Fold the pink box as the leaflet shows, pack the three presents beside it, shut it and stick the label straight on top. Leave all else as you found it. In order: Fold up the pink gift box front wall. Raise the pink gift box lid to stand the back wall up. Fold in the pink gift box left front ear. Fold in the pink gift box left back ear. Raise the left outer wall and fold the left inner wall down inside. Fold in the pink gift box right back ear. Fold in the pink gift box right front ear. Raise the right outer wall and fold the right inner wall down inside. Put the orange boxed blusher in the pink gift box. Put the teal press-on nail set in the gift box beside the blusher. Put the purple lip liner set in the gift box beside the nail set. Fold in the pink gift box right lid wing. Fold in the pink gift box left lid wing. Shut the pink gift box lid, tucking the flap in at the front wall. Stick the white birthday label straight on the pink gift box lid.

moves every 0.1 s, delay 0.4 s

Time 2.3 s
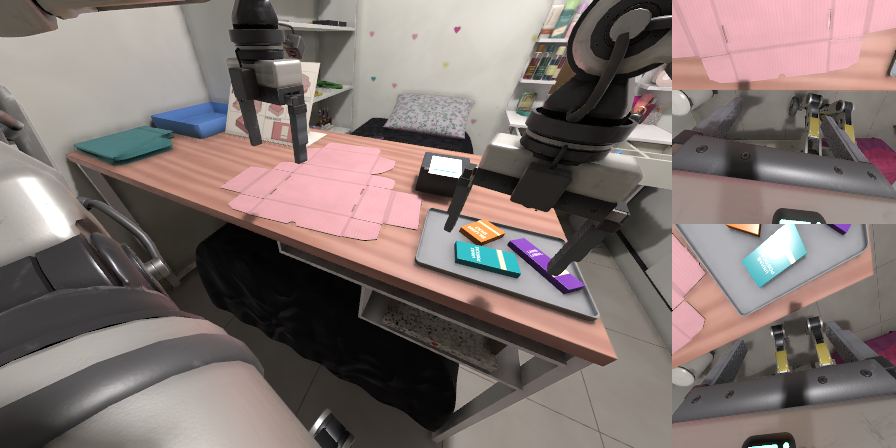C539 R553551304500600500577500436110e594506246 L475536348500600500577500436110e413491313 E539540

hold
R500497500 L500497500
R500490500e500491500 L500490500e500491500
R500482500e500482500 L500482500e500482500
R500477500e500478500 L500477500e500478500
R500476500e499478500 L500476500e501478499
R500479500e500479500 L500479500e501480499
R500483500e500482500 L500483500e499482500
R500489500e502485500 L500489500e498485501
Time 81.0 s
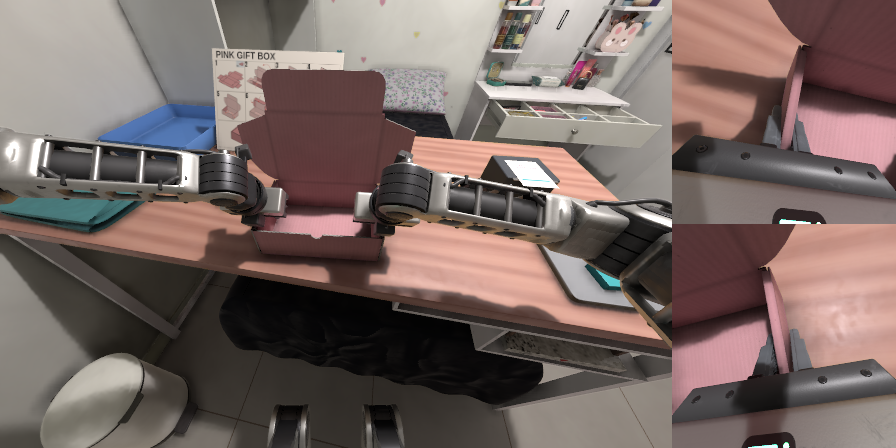C546 R523588342504582557600502491018e591551295 L464589349505583556600500491009e397522293 E500546

hold
hold
R500502502
R500499503500499499500
hold
R500500502501500500500
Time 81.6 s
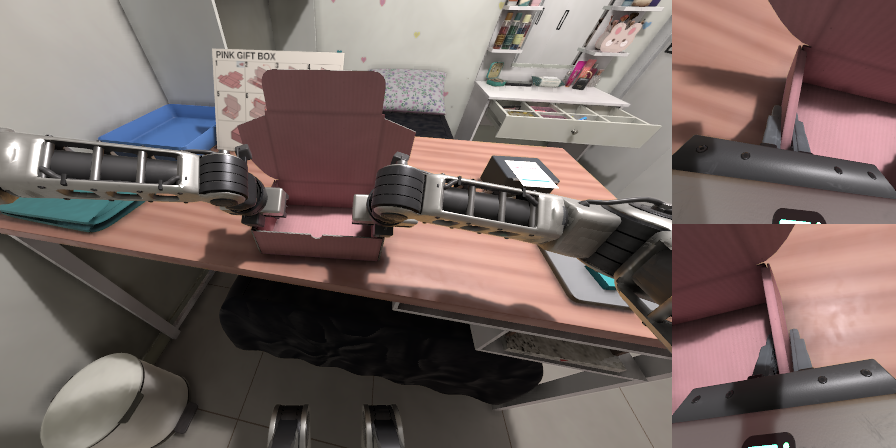C546 R523588343505582557600500491018e590551296 L464589350505583556600500491009e397522293 E500546

hold
hold
hold
R500500501500500500493
hold
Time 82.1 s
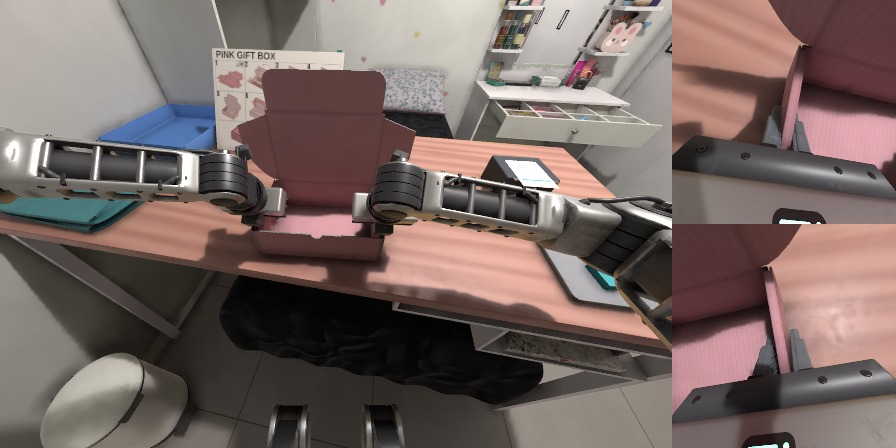C546 R523588343505582557600500492018e590551296 L464589349505583556600500491009e397522293 E500546

R500501501500500500495
hold
R499501500500500500497
hold
R500502500500499497500e497495503
R501505501499499491500
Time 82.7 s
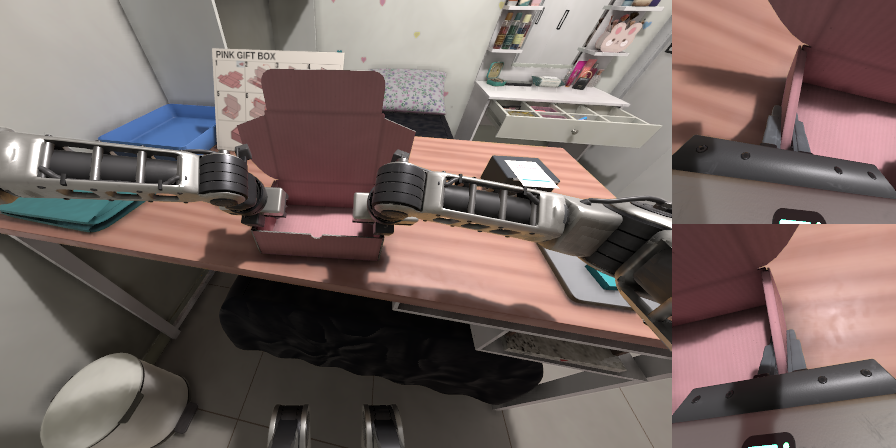C546 R523588343505582557600500491009e590551296 L464589350505583556600500491009e397522293 E500546

R503508501499500487500
R505511500499501484504
R507513500499501482500
R507514500499502484504
R507515500499503487504
R506515500499503489504
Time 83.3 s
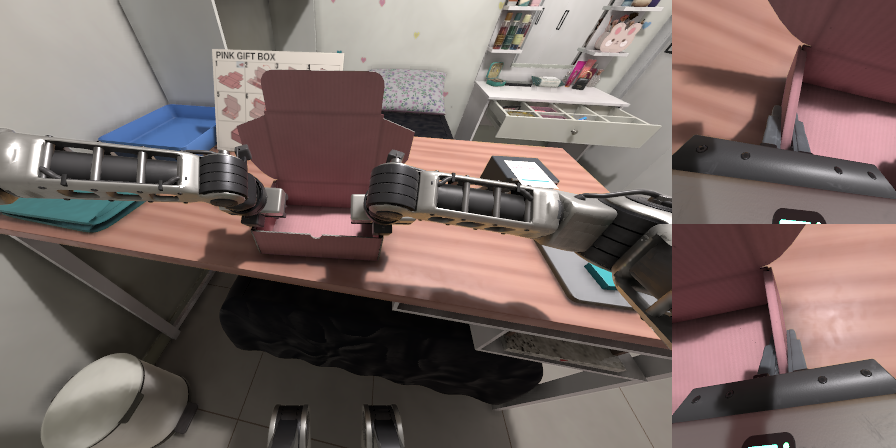C545 R523588343508582557600495493010e589549297 L463589350505583556600501491009e397522294 E500546

hold
R506515500499503491504
hold
R505516500499502493512
R504516501499502496500
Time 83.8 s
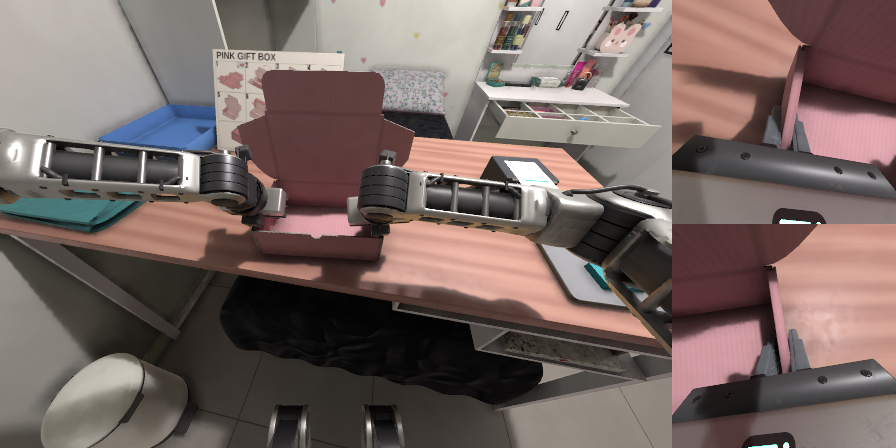C545 R524588344515581557599485494015e586548299 L464589350505583556600500491009e397522294 E500546

R502512501501502499500
hold
R503512502
hold
hold
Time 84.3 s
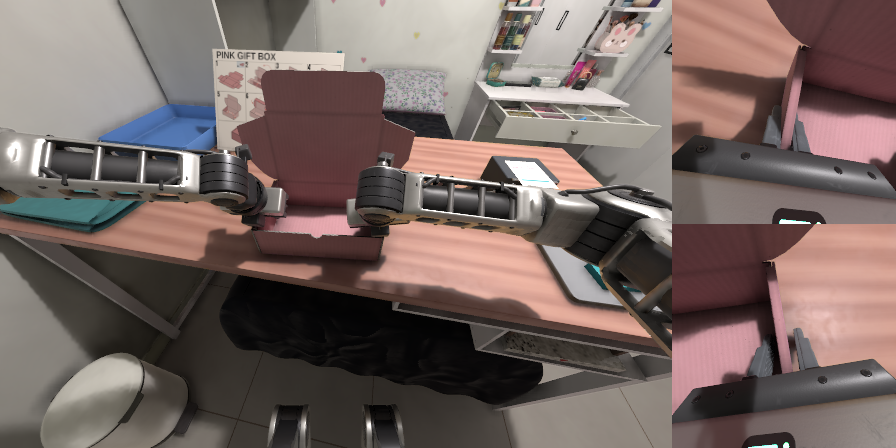C545 R524589343517582555598484494028e586549299 L464589350505583556600500491009e397522294 E500546

R501505502501500499500 L499503499
R501499501501500500500 L501501498500499500500
R506497498502498500500 L506501493500498500500
R512498495502497500500 L511501487500497500500
R514500493501497500500 L514501484500496500500
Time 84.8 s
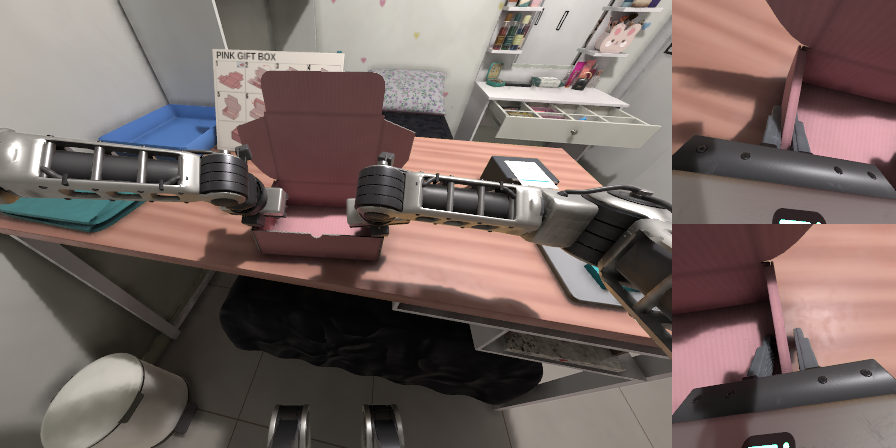C545 R524589343518582554598483493028e585549299 L464589350505583556600500491009e397522294 E500546

R513500493501496500500 L513501485500496500500
R508500496 L508501491
R503500499500500501503 L503500496500500500521
R498499500501501506500 L499499500500500500500
R496494499501501510500 L498494500501499500500
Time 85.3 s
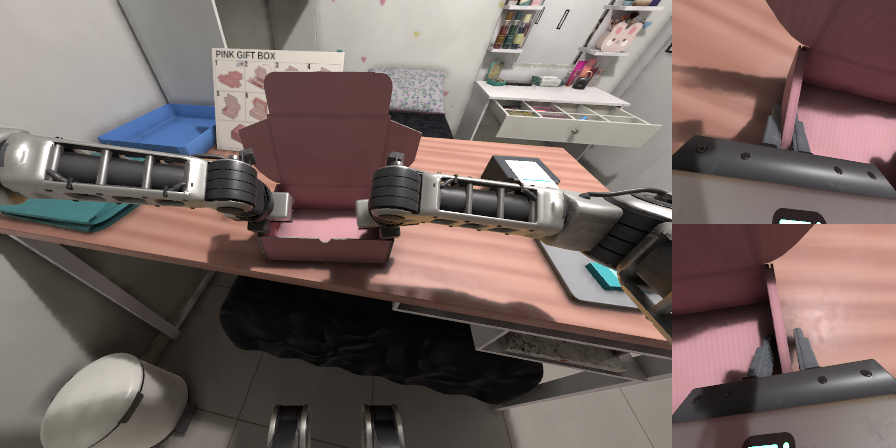C546 R528589341515582555599484497028e591548296 L468589345502583556600500496009e400522295 E500546

R498476493501500508500e509489497 L499477493e497486496
R501458487 L499462485499500500500e494476492
R511452485 L494457482493499501500
R522457487 L486461482487499502504
R537473492499502500500 L473472486483500503500
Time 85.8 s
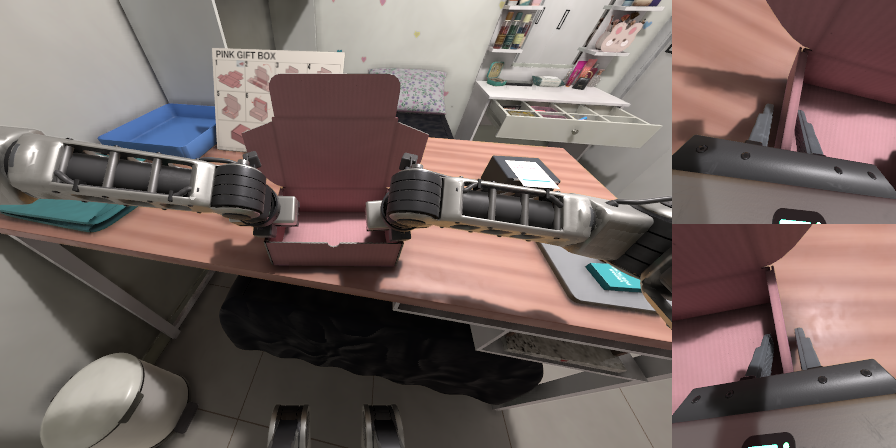C546 R530587339508582557600492498031e596548293 L469588342501582557600500498030e401522296 E500546

R549489496498504501500 L460483491482500503503
R554499498495508502500 L454487494482499503500
R555502497493512503504 L452486495483499503503
R555503497493513504500 L453484496483499503500e487497483
R555504496493513504509 L457484497484499503500e493495489
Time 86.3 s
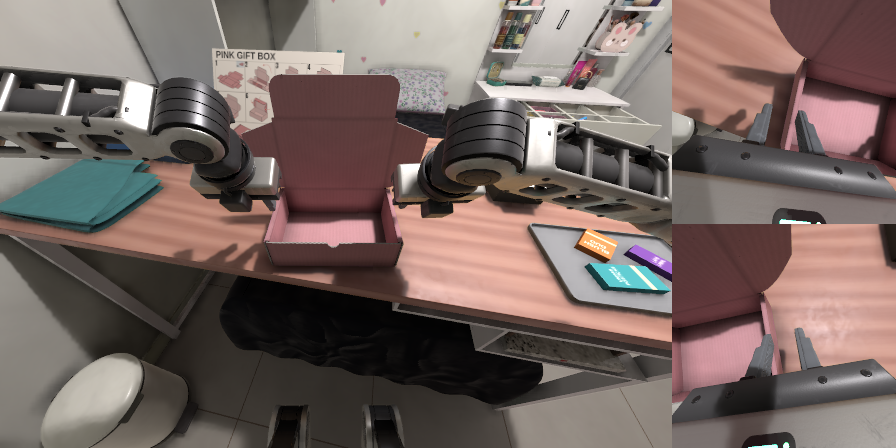C546 R539566333505582557600495497031e605538288 L462568333498590543600503499034e395511289 E500546

R555504496493514504500 L474490498490499502500
R555504496492514504508 L491497499
R555503497492514504500
R554503496493513504507
R554503496493513504500
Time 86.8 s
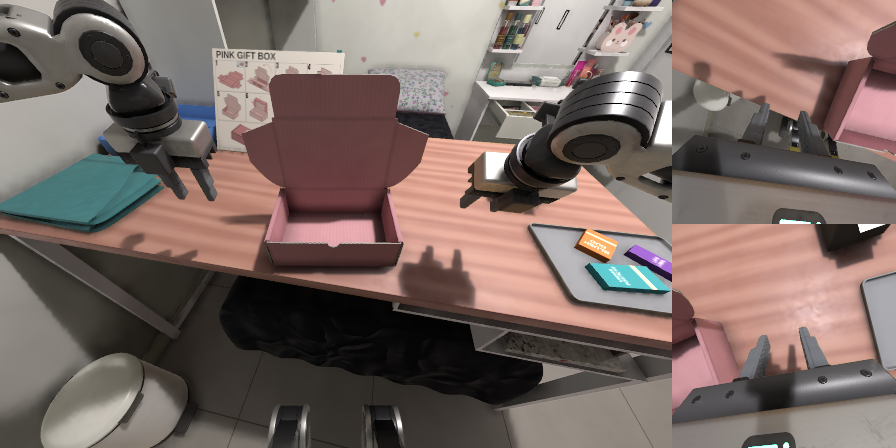C546 R569567331510588546597500478042e622535266 L437559331493599512600508498040e386510279 E500546

R554502496493514504508
R554503496493514504500
R554503496492513504506
R554504496492513504500
R551508496493514504500
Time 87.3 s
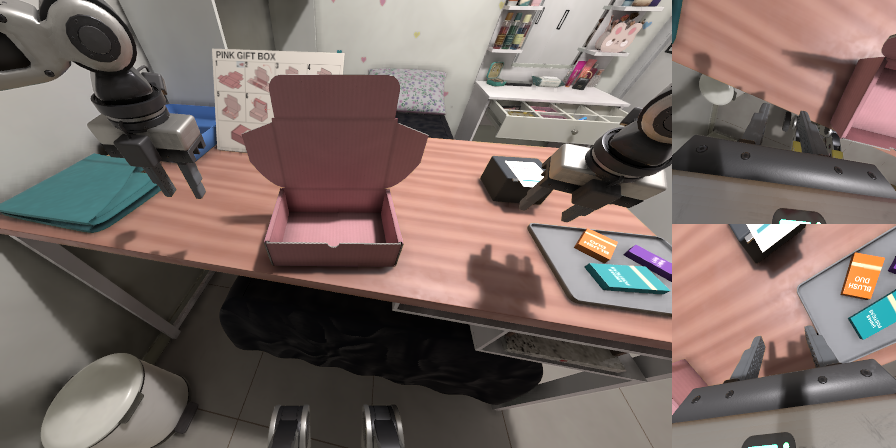C546 R600568328512595530588503453057e628531250 L435559331492599509600508499040e386510278 E500546

R543520496493514504500
R532529497493512503500
R517521499496507501500
R505507500
R500501500
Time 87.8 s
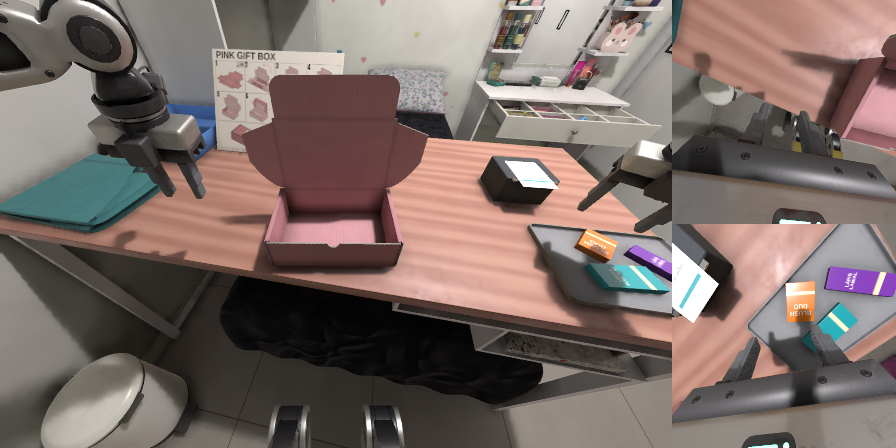C546 R632572325508599512571502429071e628531248 L435559331492599509600508499040e386510278 E500546

R500500500500500500500
hold
hold
R496517501500501500497
R494533501500502500500
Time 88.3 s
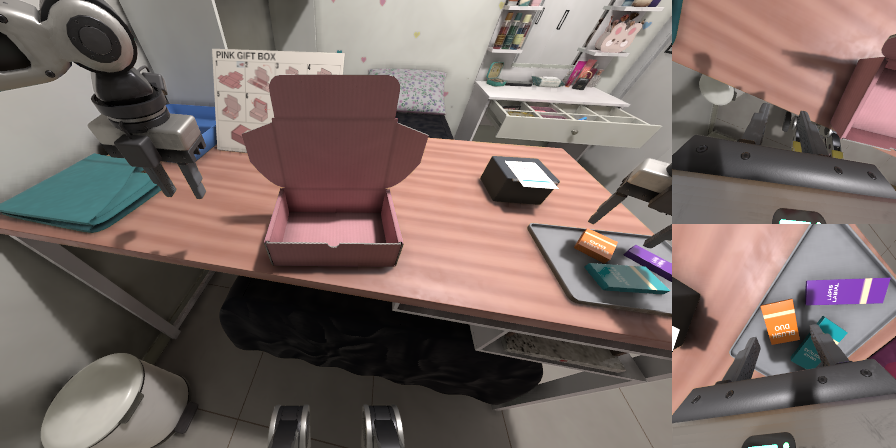C546 R638579324507600506564500423071e628532250 L435559331492599509600508499040e386510279 E500546

R496532500
R498521500500501500500
R499510500 L500500500
R500503500
hold
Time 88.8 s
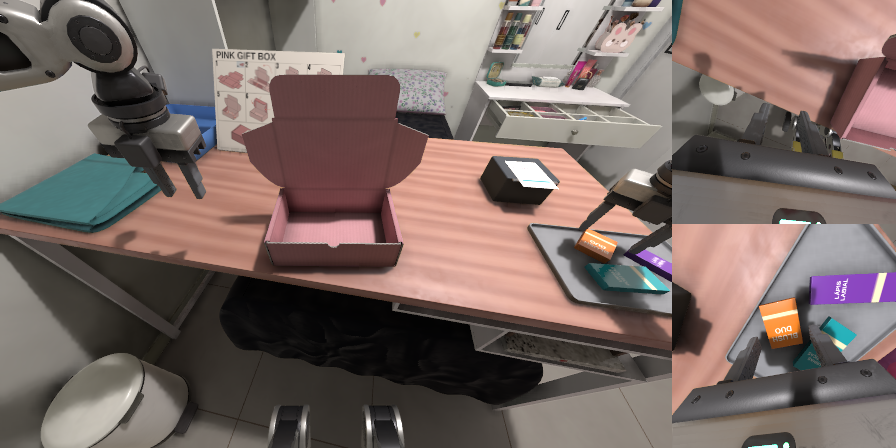C546 R637586325507600505563500422068e628533250 L435559331492599509600509499040e386510278 E500546

R500500500500500500497
R500500500500500500496
R500500500500500500497
hold
R500500500500500500497
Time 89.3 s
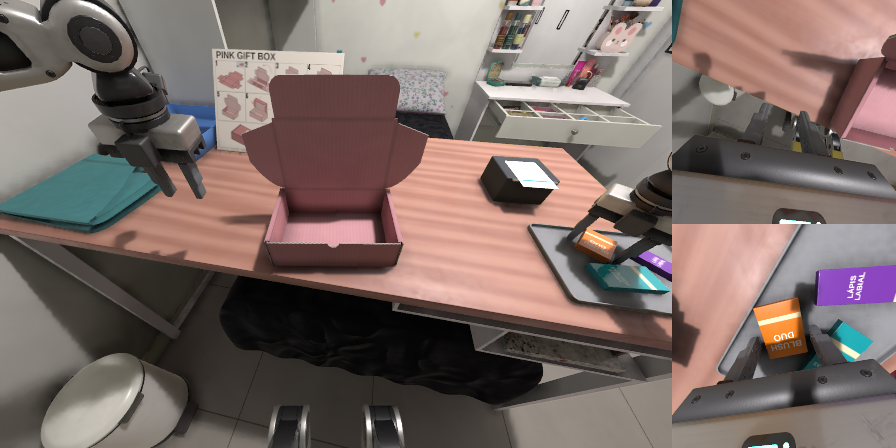C546 R637592325507600505562500422068e627534250 L435559331492599509600509499040e386510279 E500546

hold
R500500500500500500497
hold
R500500500500500500497
hold
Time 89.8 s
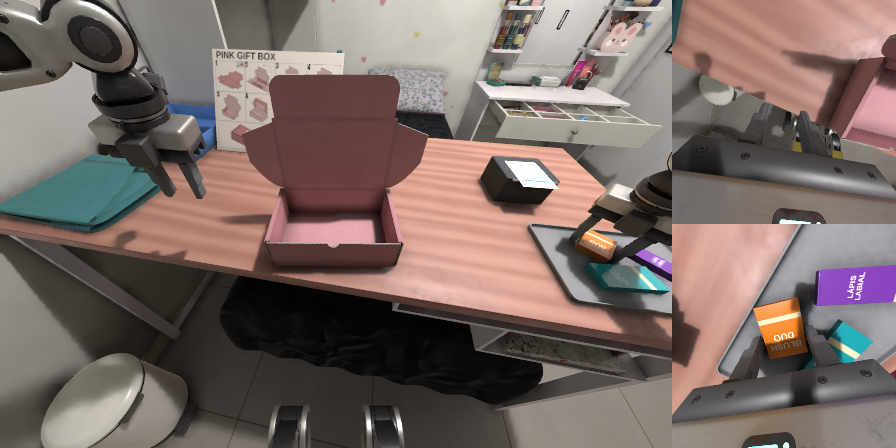C546 R637592325507600505562500422059e627534250 L435559331492599509600509499040e386510279 E500546

R500500500500500500497
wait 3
R500476500e501493499
R497452500e501489500
R488446500
R476454502500499500500
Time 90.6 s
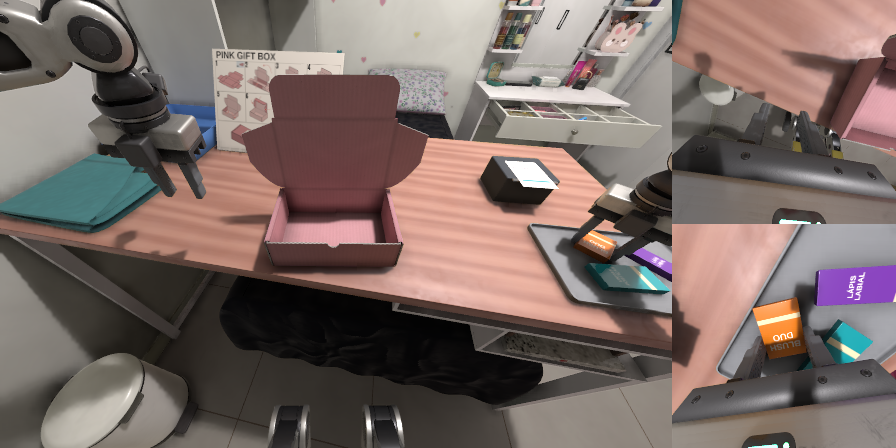C546 R637592325507600505562500422052e627534250 L435559331492599509600509499040e386510279 E500546

R462468503500496500500
R451482503500492500500
R446493504500490500500
R445499504500489500500
R444501503500489500500
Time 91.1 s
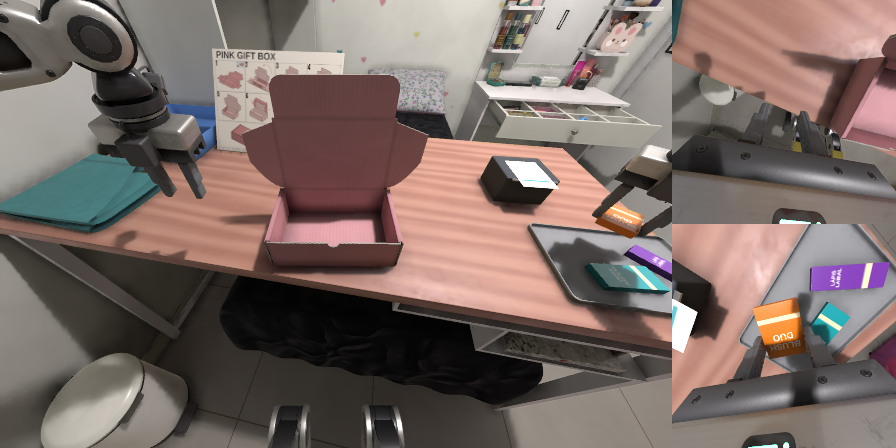C546 R631571325507600506563500422052e627531251 L435559331492599509600509499040e386510279 E500546

R444501503500489501500e491503523
R445501504499489501500e489501526
R445500504499489500500
R444500503500489500500
R444500503500490501500e481499531
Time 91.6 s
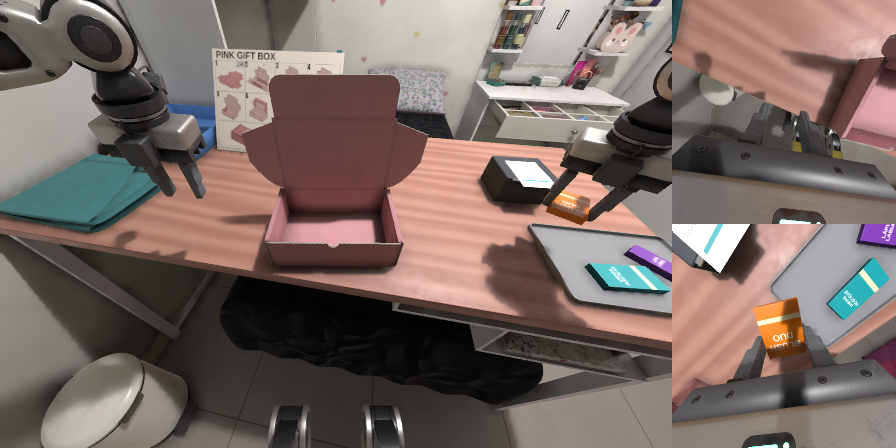C546 R602566327507600507576500435052e625532259 L435559331492599509600509499040e386510279 E500546

R445501504500490501500e479494531
R445500504500489500500e475492532
R444500503500489500500e473492531
R444500504500489501500e470494530
R445501504500489501500e465492530
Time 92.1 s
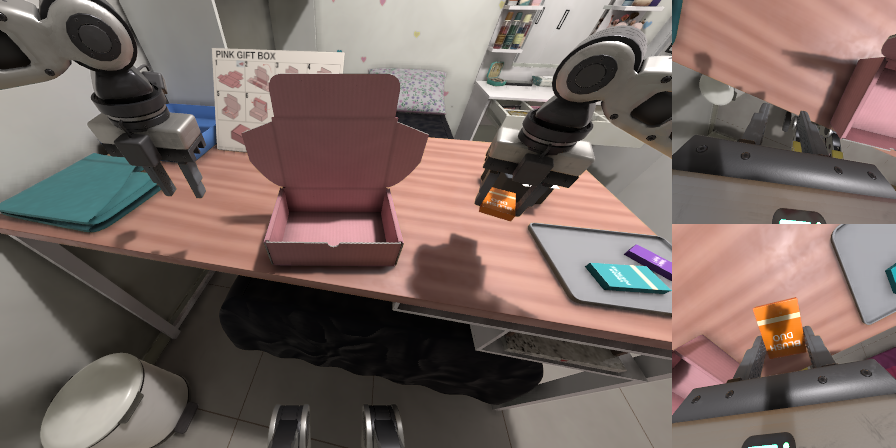C546 R571566329505600508588500452052e617533276 L435558331492599509600509499040e386510279 E500546

R445500504500489500500e463488527 Le500500500
R445500503500489500500e460490525
R444500503500489501500
R444500504501489501500
R445500504501490500500
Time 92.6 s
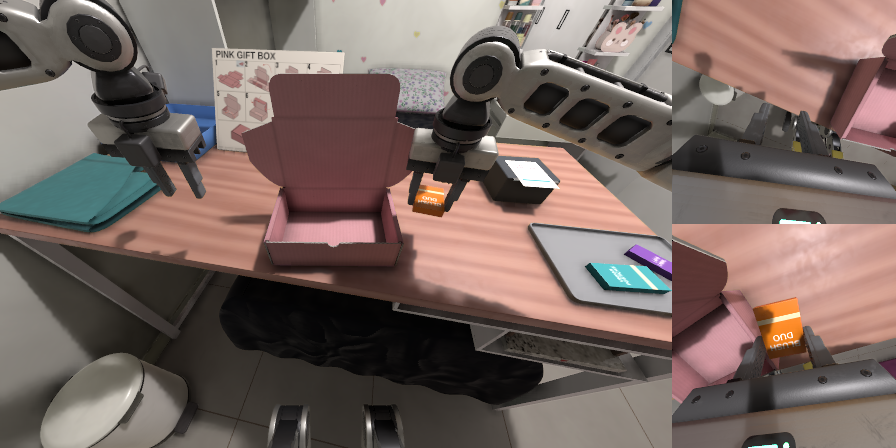C546 R540567332503600508596500471052e600528293 L435559331492599509600509499040e386510278 E500546

R445501503500491500500
R445502503500493501500
R448508503
R455513503e458501502
R473510502501500500500
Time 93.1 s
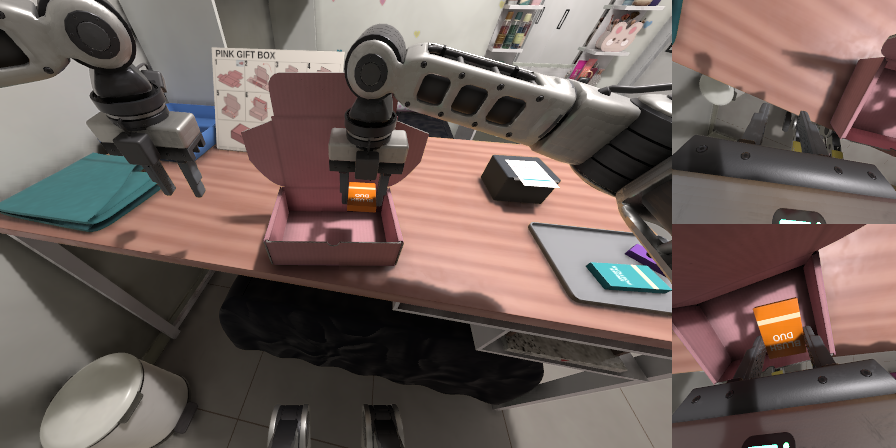C546 R509566334501600509600499491052e575525306 L435558331492599509600509499040e386509279 E500546

hold
hold
hold
hold
hold
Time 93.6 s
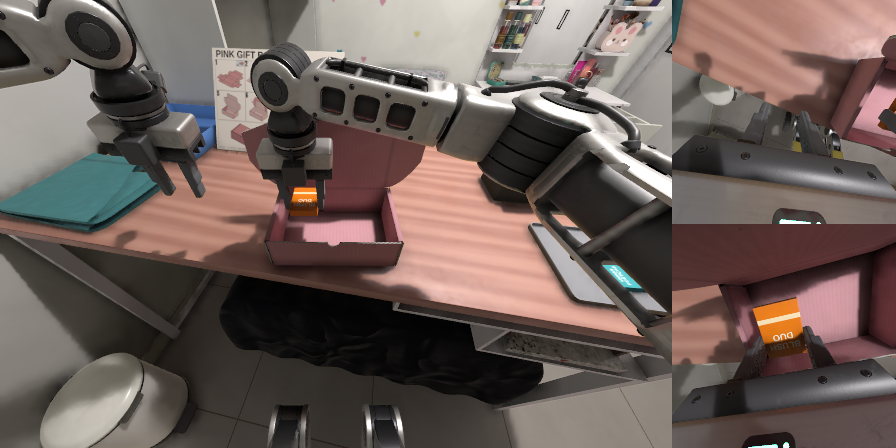C546 R485571336501600509600499498052e552525309 L435558331492599509600509499040e386510278 E500546

R500518500
R500536500
R500541501
R500536501
R500528500
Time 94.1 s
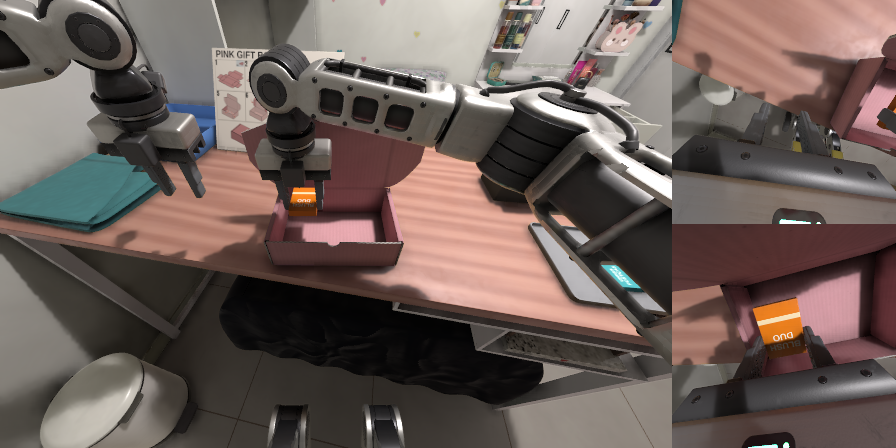C546 R485571336500600509600500498052e552526309 L435558331492599509600509499040e386510279 E500546

R500519500
R500510500
R500503499500500500507
hold
hold
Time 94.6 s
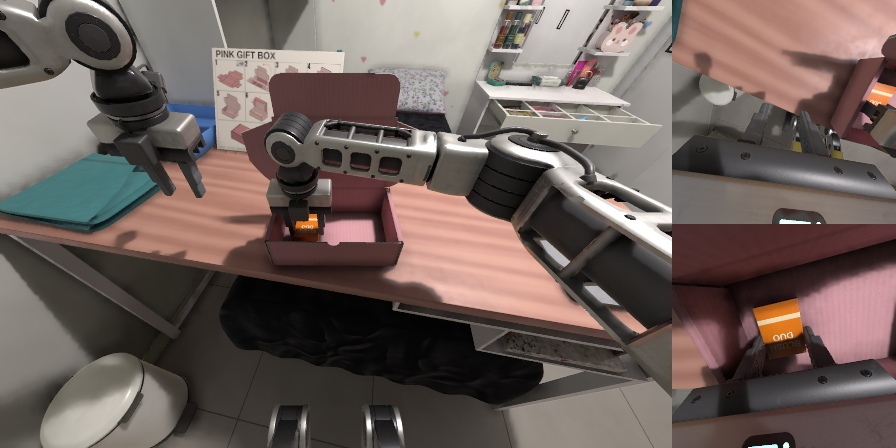C546 R485590336501600509600500498052e553536308 L435558331492599509600509499040e386510278 E500546

hold
hold
hold
hold
hold
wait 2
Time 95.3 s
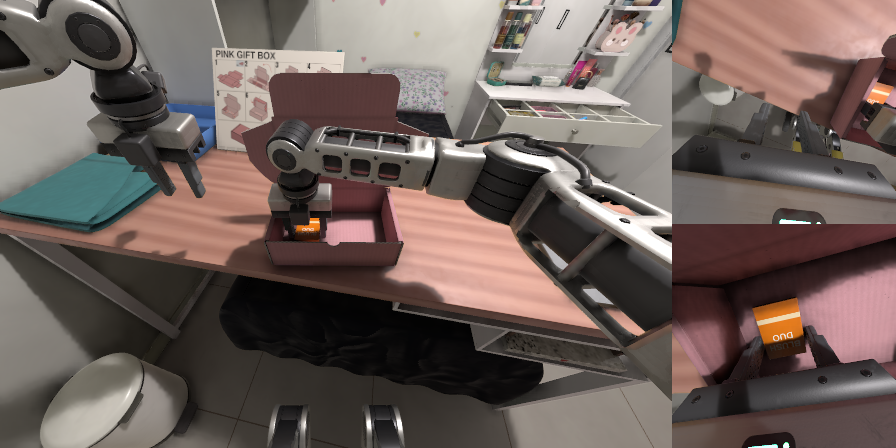C546 R485592336501600509600500498059e553537308 L435558331492599509600509499040e386510279 E500546

R500499500
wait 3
R500476500e502485501
R501453500e502472502
R506446499
R514451497
R529463495
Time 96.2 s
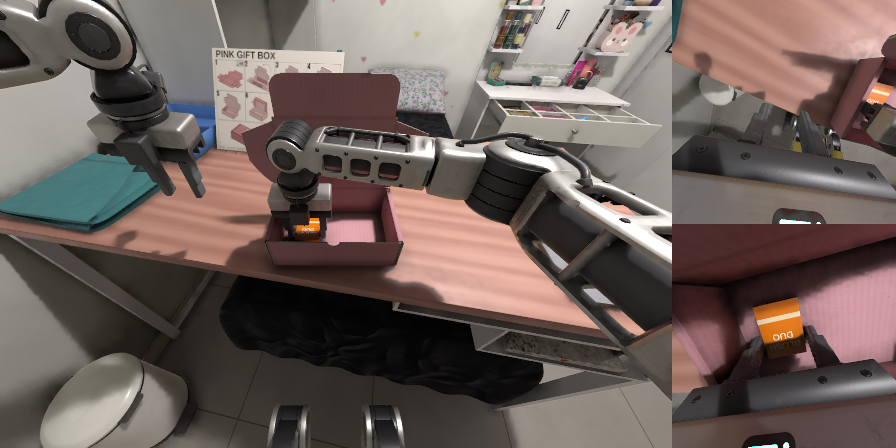C546 R485592336501600509600500498059e553537308 L435558331492599509600509499040e386510279 E500546

R543478492
R552491491499498500500
R554499491499495500500
R554503490499490500500e554505484
R554504490500485500500e551504480
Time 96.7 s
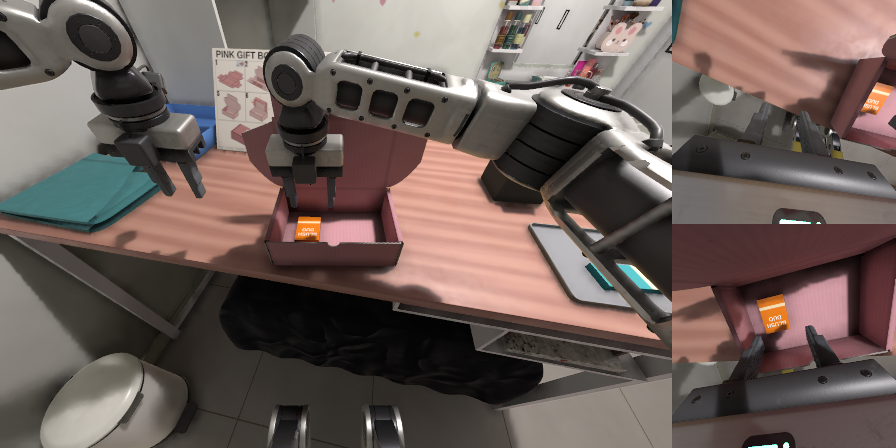C546 R492567334500600509600500498059e560524309 L435559331492599509600508499040e386510279 E500546

R554503490500483499500e549505476
R554503490499483499500e547505472
R553503491499483500500e545504468
R553503490499483500503e542503464
R553502490500483499500
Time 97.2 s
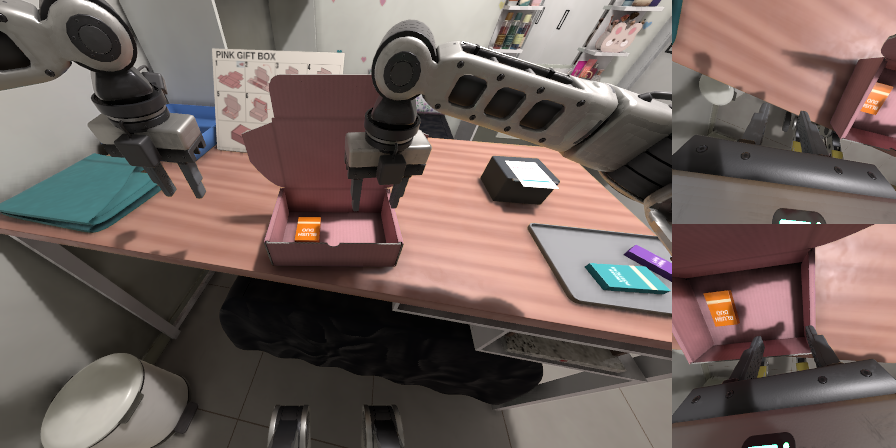C546 R521565329498600510599500512059e588526301 L435559331492599509600508499040e386510279 E500546

R553502491500483499500
R553502490499482500500
R554502490499482500500
R554502490500483499500
R553502491500483499504
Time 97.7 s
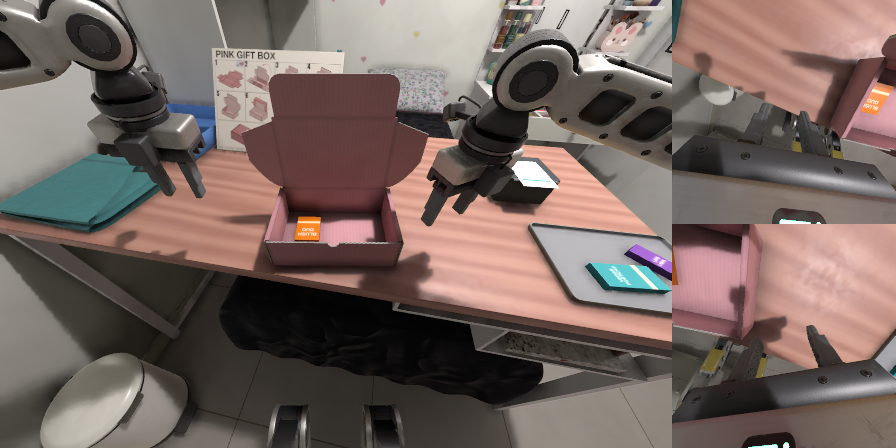C546 R550566323496600509590500544062e612528282 L435558331492599509600508499040e386510278 E500546

R553503491500482499500
R553503491500482500500
R553502490500483500500
R554501490500483499503
R554502490500482499500
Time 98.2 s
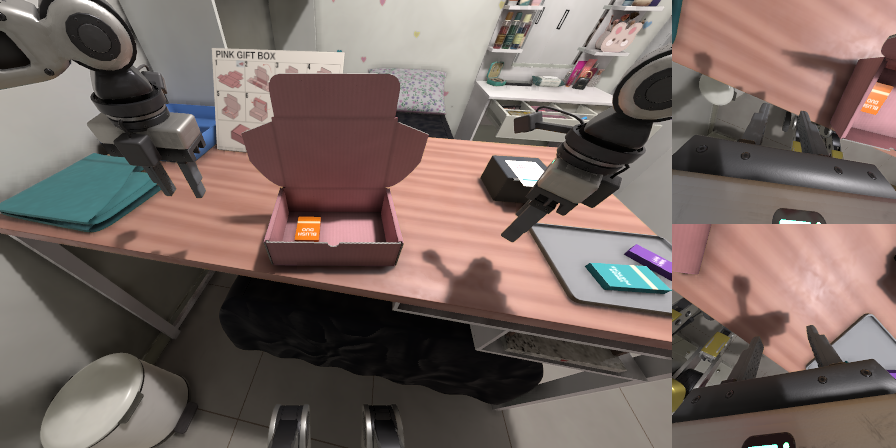C546 R580567317494600506571500571066e626529258 L435558331492599509600508499040e386510279 E500546

R553503490500482500500
R553504490500482500500
R552507491500482499500
R544519492500482499500
R533529494500484499500
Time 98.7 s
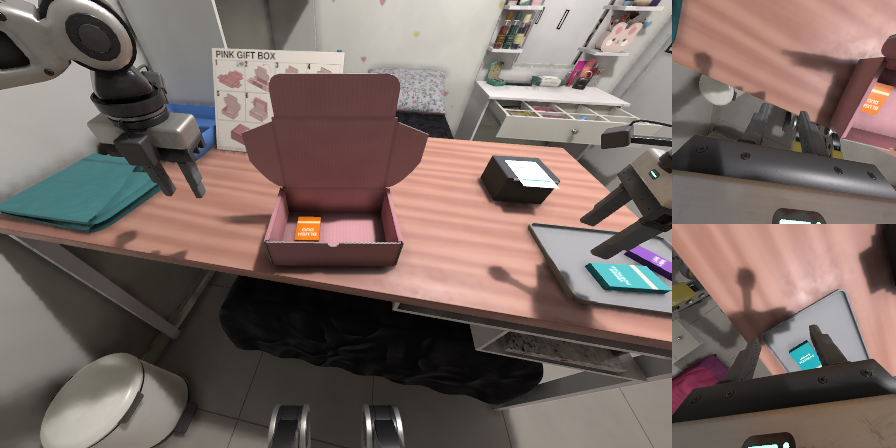C546 R613569311492600504541500591069e629527238 L435558331492599509600508499040e386510279 E500546

R518521497500490499500
hold
hold
hold
hold
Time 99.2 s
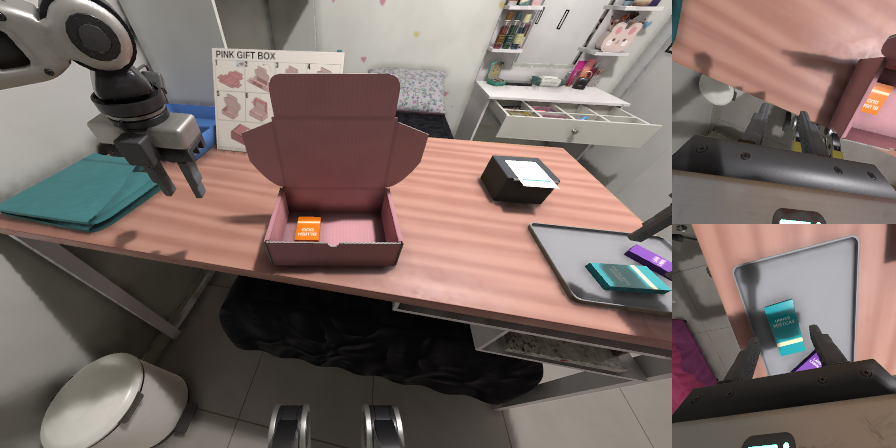C546 R635577307491600501513500599069e629527235 L435558331492599509600508499040e386510279 E500546

hold
R500517501
R500533501
R500532501
R500521501
R500510500
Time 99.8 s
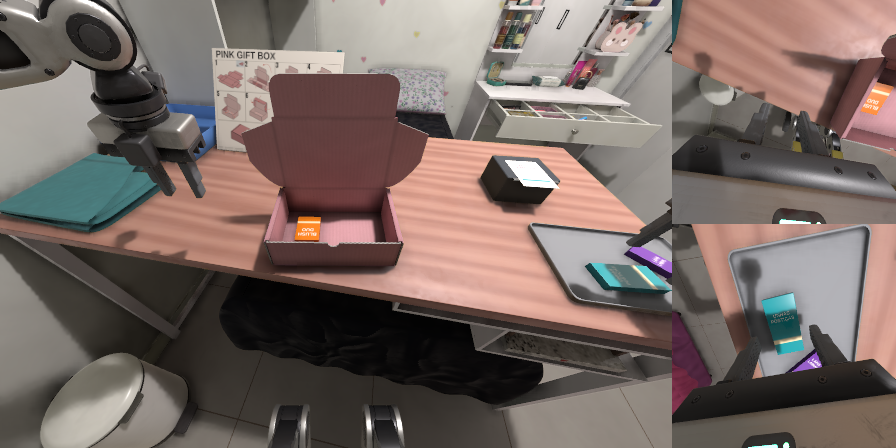C546 R636578306492600501510500600069e629527235 L435558331492599509600509499040e386510279 E500546

hold
hold
R500500500500500500497
R501500500500500500496
R501500500500500500497
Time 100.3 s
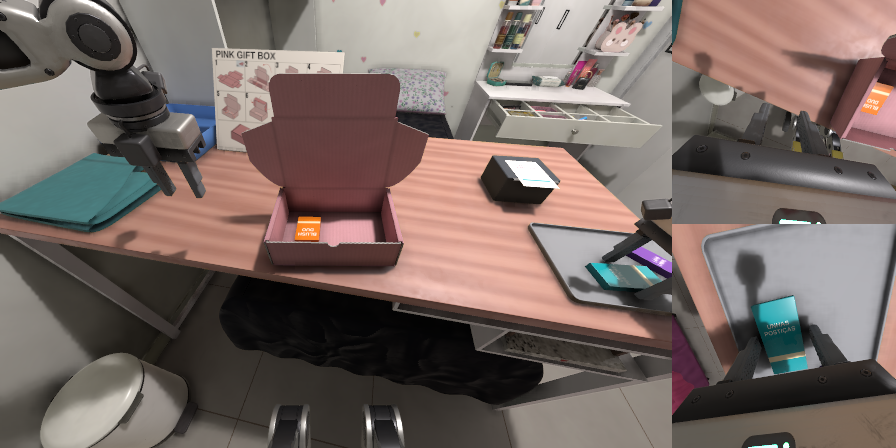C546 R636591307492600501510500600069e629527236 L435558331492599509600509499040e386510279 E500546

R500500500
R499500500500500500497
hold
R500500500500500500497
hold
